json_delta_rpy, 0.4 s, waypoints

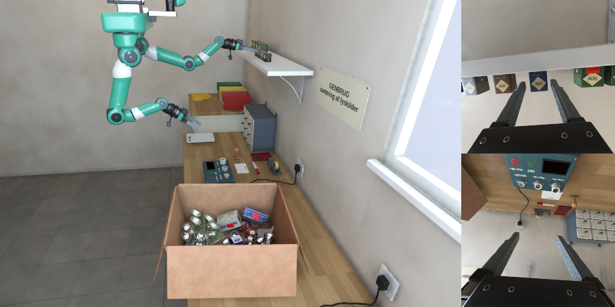R 325 -165 341, 82 1 -57, -1 100 0, 80. L 721 207 705, 98 -8 -20, 8 100 0, 53. Base. Camera 247 -1655 929, 15 88 -46, 99 -16 2

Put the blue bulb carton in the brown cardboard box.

{"right": {"position": {"x": 0.3, "y": -0.2, "z": 0.0}}, "left": {"position": {"x": 24.6, "y": -2.1, "z": -9.8}, "rotation": {"roll": 0.8, "pitch": 11.1, "yaw": 0.1}}, "base": {"forward": 0.0, "left": -0.2, "turn_left": 0.0}}
